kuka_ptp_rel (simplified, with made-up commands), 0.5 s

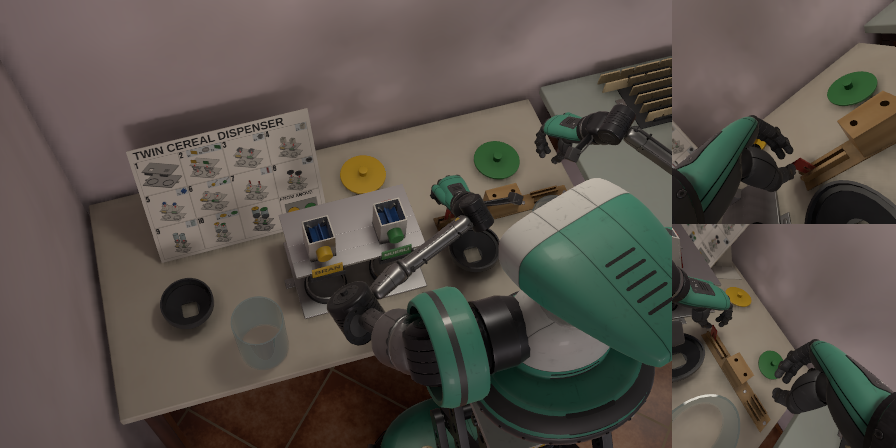R joints 34 62 -26 121 62 -73 17, 467 -225 1005, -1 0 -100, 90 43 -1, 12, tips 15 33 125, 24 61 125, 7 60 125, -10 40 66, -21 39 59. L joints 44 21 -69 103 2 -82 70, 487 -15 865, 16 1 -99, -99 0 -16, 14, tips 15 -32 124, 24 -61 126, 6 -61 125, -10 -40 66, -21 -39 59. Torso joints 302. Base. Camera -394 487 2464, 49 -12 -86, -28 -96 -2

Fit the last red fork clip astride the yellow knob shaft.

R: GRIP(12.7)
L: PTP_REL {A1 -0.46, A2 -0.39, A3 -1.86, A4 -2.76, A5 -1.24, A6 2.58, A7 1.86}
L: GRIP(13.2)
